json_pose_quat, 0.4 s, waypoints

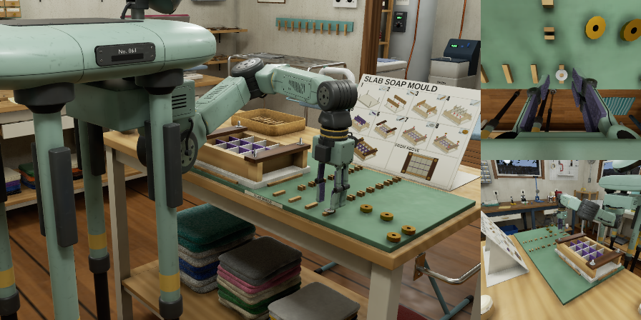R 458 -310 897, 0 0 -100, -10 -100 0, 40. Base. Camera -531 -917 1354, 71 64 -31, 67 -74 1
{"arm": {"position": [0.458, -0.310, 0.897], "rotation": [0.002, -0.999, 0.049, -0.001], "gripper": 0.040}, "base": [0.000, 0.000, 0.000]}

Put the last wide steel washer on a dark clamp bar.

{"arm": {"position": [0.460, -0.312, 0.878], "rotation": [-0.001, -0.999, 0.042, 0.000]}}
